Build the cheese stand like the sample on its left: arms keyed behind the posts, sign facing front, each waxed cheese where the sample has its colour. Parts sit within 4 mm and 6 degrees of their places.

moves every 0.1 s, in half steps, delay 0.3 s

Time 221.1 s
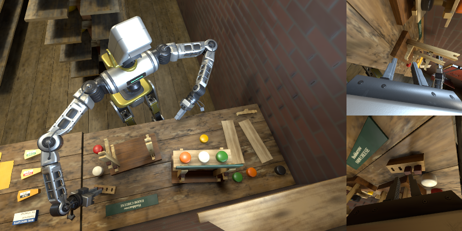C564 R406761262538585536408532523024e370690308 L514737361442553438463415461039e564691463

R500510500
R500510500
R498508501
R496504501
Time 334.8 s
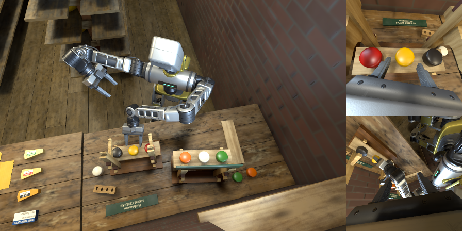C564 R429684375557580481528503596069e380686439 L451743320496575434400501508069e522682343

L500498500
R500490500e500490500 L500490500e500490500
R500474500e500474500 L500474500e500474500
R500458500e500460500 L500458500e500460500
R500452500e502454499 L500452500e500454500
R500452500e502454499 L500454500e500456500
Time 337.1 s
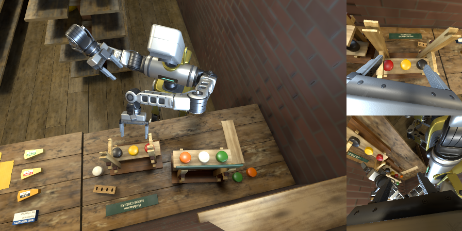C564 R442663389557580480528503596069e381670441 L462704321495575434400501508110e538655344

R500500500 L616558518536500494500
L609568519539502495500
L604576520541504494500
L602582520539504495500e600556501
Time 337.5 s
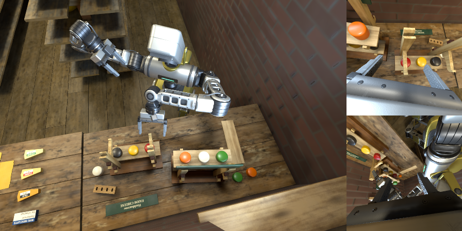C564 R444662391557580481528503596069e381670441 L487707324496585448400501509110e563658339

L596584519533502497500
L589582517526500497500
L575572512516500498500
L559558507
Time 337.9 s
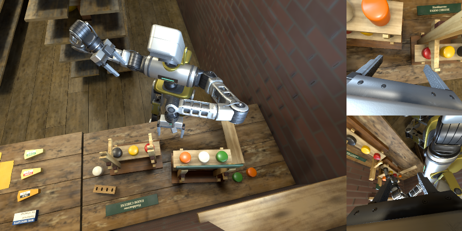C564 R444662391557580481528503596069e381670441 L509723328498596473401502512110e584671338

L539540505
L524524502
L510512500
L503504500
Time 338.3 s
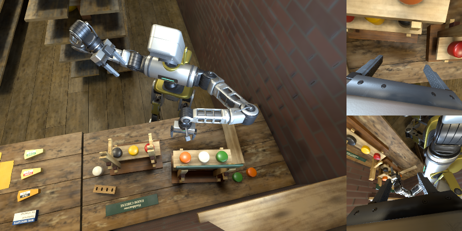C564 R444662391557580481528503596069e381670441 L524737331499598483401501512110e597679342

hold
hold
hold
hold
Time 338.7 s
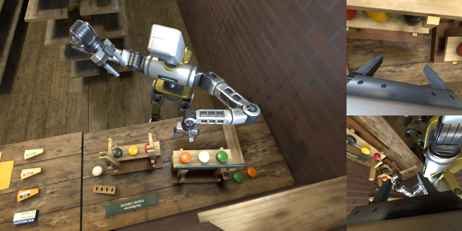C564 R444662391557580481528503596069e381670441 L526739331499598483401501512110e598681343

L499498498
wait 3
B500500505
B500500518
L502500499 B500500536
B500500552
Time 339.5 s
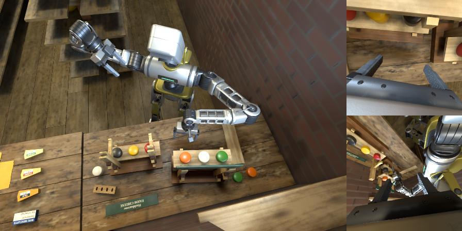C564 R444662391557580481528503596069e381670441 L526739330499598483401501512110e599680343

L503500500 B500500561
R502500499 B500500561
B500500553
B500500539
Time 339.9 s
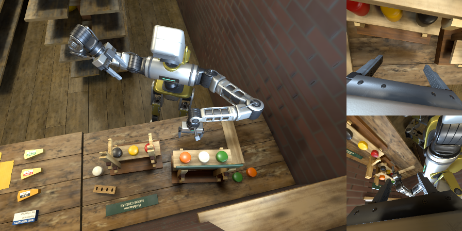C564 R449662383559580488516503599069e381670423 L538739333501598483400502500110e610680357

B500500520
R498500501
L497500500
R498500501
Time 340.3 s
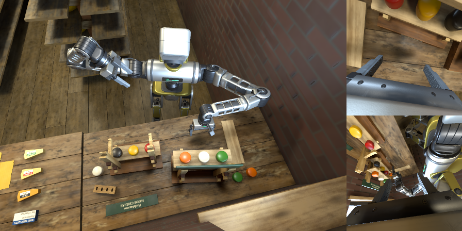C564 R456662375560580496502503600069e382670408 L551739339504598483401501486110e618680370

hold
hold
L505498513503500500500
L517500528507500502500
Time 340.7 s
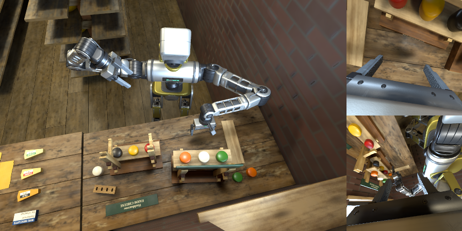C564 R456662376560580496502503600069e382670409 L551739339504598483401501486110e618680369

L542512541514500502500
L570526547520500502500
L592542537525502503500
L604550520528502503500
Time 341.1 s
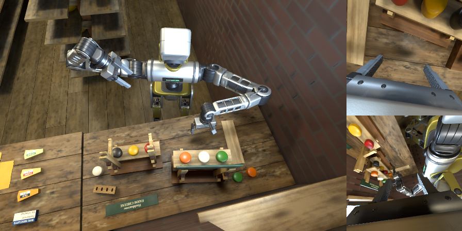C564 R456662376560580496502503600069e382670408 L553739342503599486401501486110e622682374

L608554502531502504500
L608554489531502504500
L607554477531502504500
L603554470530502502500e496508488
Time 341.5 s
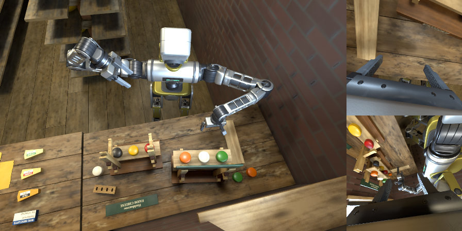C564 R456662376560580496502503600069e382670408 L576749348500600508401501488110e632691390

L598552464525502503500e489502473
L592548461522502503500
L576540461514502502500
L558534467507502499500
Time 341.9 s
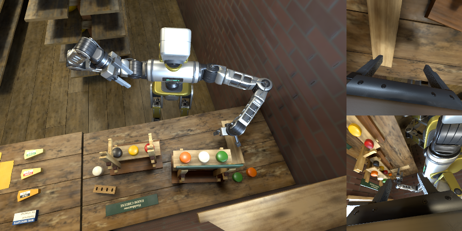C564 R456662376560580496502503600069e382670409 L598761343497595530401500489110e632693389

L540526476
L523516484
L511508491
L502502496500500500500
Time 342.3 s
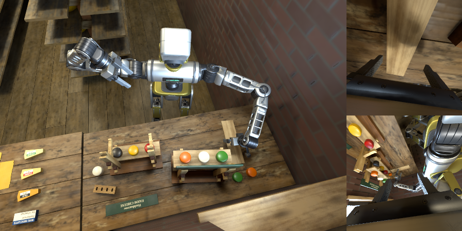C564 R456662376560580496502503600069e382670408 L611768337496593537401500490110e629695383

L499500498
hold
hold
hold
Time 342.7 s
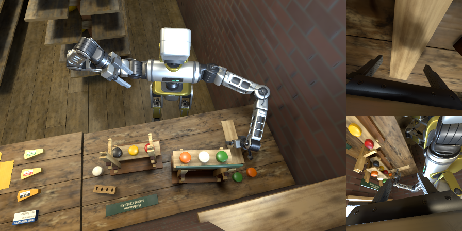C564 R456662376560580496502503600069e382670408 L613770335496593537401500490110e628696382

L498512504
L499524508
L500536516
L498542517
L498534514
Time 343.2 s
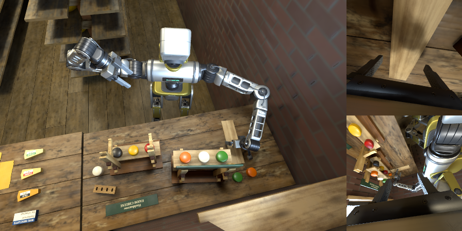C564 R456662376560580496502503600069e382670408 L613772336496593537401500490110e628696382

L499522508
hold
hold
L500500500
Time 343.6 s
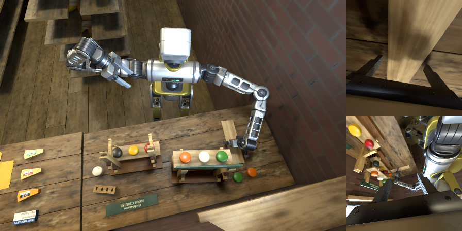C564 R456662376560580496502503600069e382670408 L612779339496593537401500490110e629698383

hold
L500500500500500500460
L500500500500500500460
L500500500500500500460
L500500500500500500490
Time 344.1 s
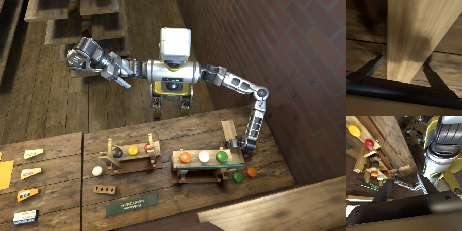C564 R456662376560580496502503600069e382670408 L612779339496593537401500490093e629698383

L500500500500500500490
L500500500500500500490
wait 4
L500484500
L500464500
L497432500
L492406496496500501500
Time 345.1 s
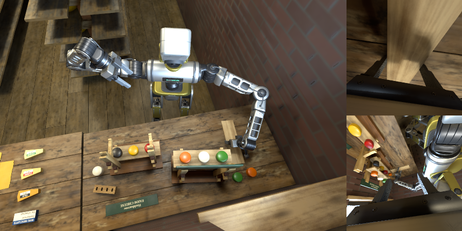C564 R456662376560580496502503600069e382670408 L612778339496593537401500490087e629698383

L485384497492500503500e511466530
L476376496488500504500
L468374495484500505500
L466376489478500507500
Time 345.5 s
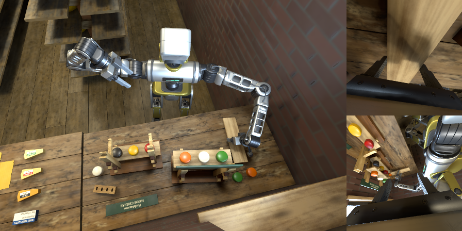C564 R456662376560580496502503600069e382670408 L611760338495594534401499490087e631693388

L467382470471494508500
L470390452465488507500
L469396441462480507500
L466400437463474508500
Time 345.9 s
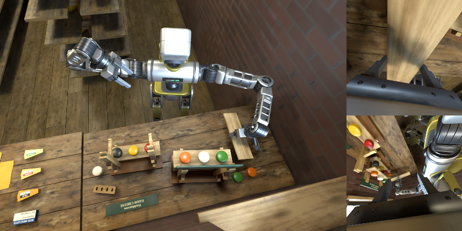C564 R456662376560580496502503600069e382670408 L604734335491598517401492489087e633689393

L461402437463472511500e493472491
L456404438463472514500e491472489
L449404441462470517500e490472487
L443406440465468520500
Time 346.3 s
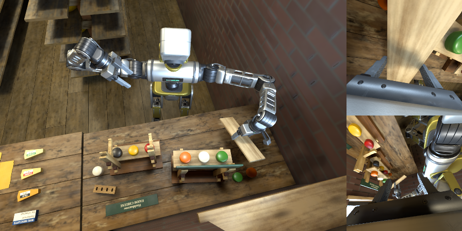C564 R456662376560580496502503600069e382670408 L597712322484598488405481476087e632684391

L436406444467468523500
L430408446468468525500
L421412450473470527500
L411414455478470530500
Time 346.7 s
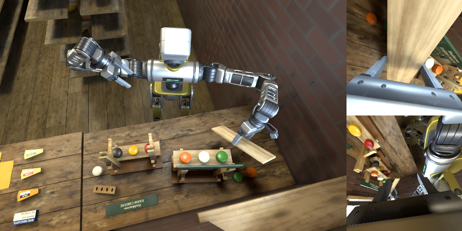C564 R456662376560580496502503600069e382670409 L585692310477588459416461462087e629678387

L404418461482470532500e465456469
L397424469486472534500
L389434478493474533500
L384442484499476531500
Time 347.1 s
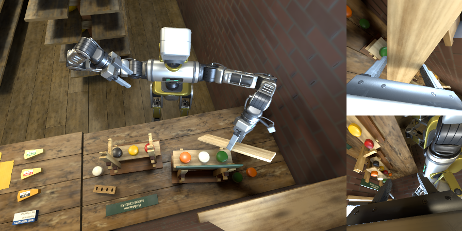C564 R456662376560580496502503600069e382670408 L566674300471574440437438453087e622670380

L379452491503478530500
L376462498509478531500e429452464
L374474507515478529500e421452468
L373484516519480528500e415456470
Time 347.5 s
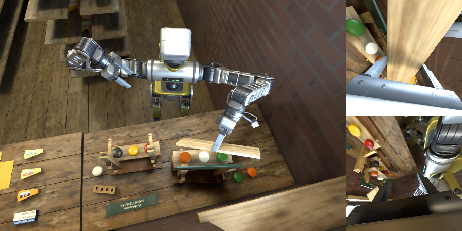C564 R456662376560580496502503600069e382670408 L542661297467566433462425445087e610660372

L372500521524482524500
L374510527529482521500
L378522532532482518500
L380532538534482517500
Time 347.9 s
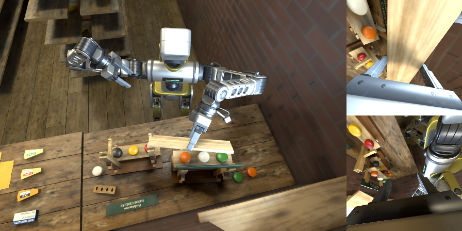C564 R456662376560580496502503600069e382670408 L514658300463568437487429431087e592651365

L385544542535482516500
L389552543538482513500
L395564544539484510500
L400574545537484509500
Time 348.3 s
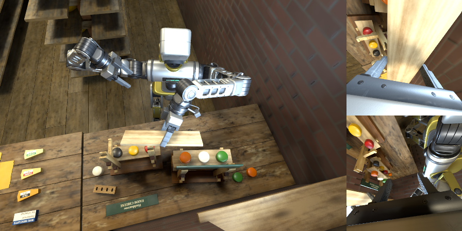C564 R456662376560580496502503600069e382670408 L489664308462578450505448415087e572648360

L409582543535488506500
L416590542532492503500e429530487
L426600538527500499500
L435606531523506497500
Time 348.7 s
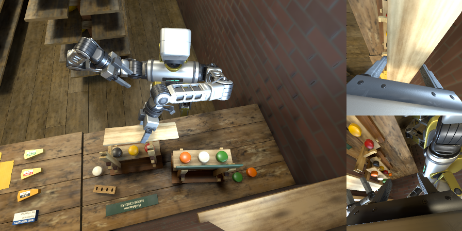C564 R456662376560580496502503600069e382670408 L467680317462587469518474405087e553652357

L449608512519508498500
L461604492513506497500
L477584480507502499500
L490562477503500500500
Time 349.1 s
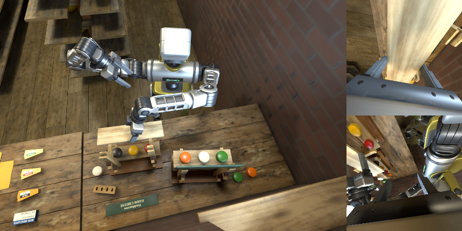C564 R456662376560580496502503600069e382670408 L453702323464592487515492402087e541663353

L497546477
L500538480502500499500
L499522488
hold
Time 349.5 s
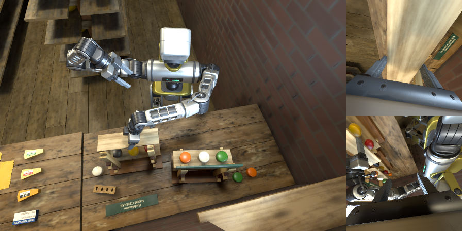C564 R456662376560580496502503600069e382670408 L450717319464593490514495401087e537672351

hold
hold
L502500499
L502502496
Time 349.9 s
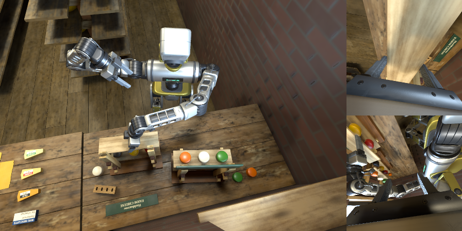C564 R456662376560580496502503600069e382670408 L450720318464593491514496401087e536674351

L502506493
L501508492
L501508492498500501500
L502506493
L502506493
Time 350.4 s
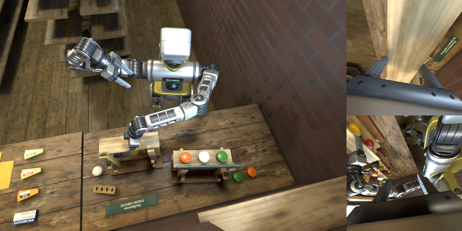C564 R456662376560580496502503600069e382670408 L450721316464593491514496401087e536675350

L502508496
L502510499
L500510500
L500508500
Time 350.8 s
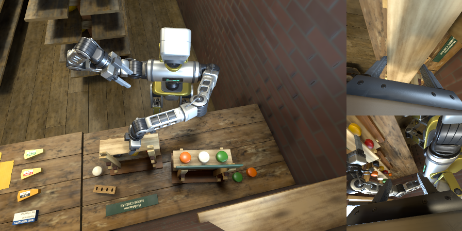C564 R456662376560580496502503600069e382670408 L450723315464593490515495401087e536676350

L500508500
L500508500
hold
hold
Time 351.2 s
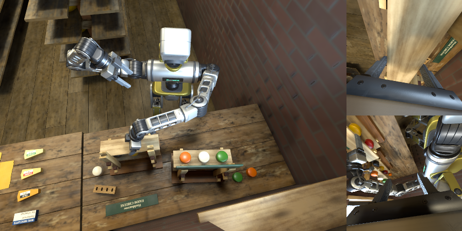C564 R456662376560580496502503600069e382670408 L450725315464593490514495401087e536677350

L500504500500500500514
hold
hold
hold
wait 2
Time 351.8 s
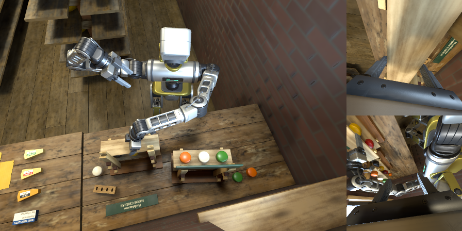C564 R456662376560580496502503600069e382670408 L450725315464593490514495401087e536677350

hold
hold
L504486502
L511470504
L523442507
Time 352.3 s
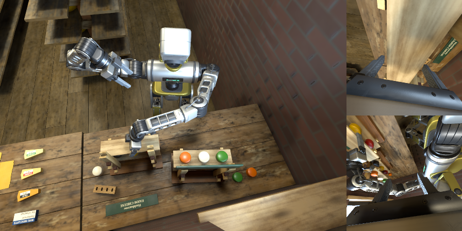C564 R456662376560580496502503600069e382670408 L450726315464593490514495401101e536677349

L537420509499502498500
L553400509
L565392508497500500500
L575390505496500501500
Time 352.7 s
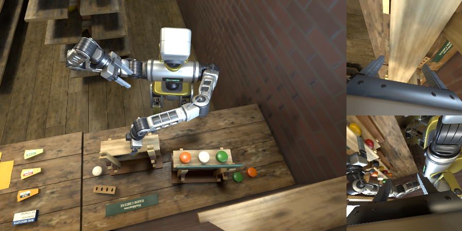C564 R456662376560580496502503600069e382670408 L454717316464593490514495401101e541671350

L582396504494500499500
L588402502493500501500
L594408500493500501500e574456523
L600414498493500501500
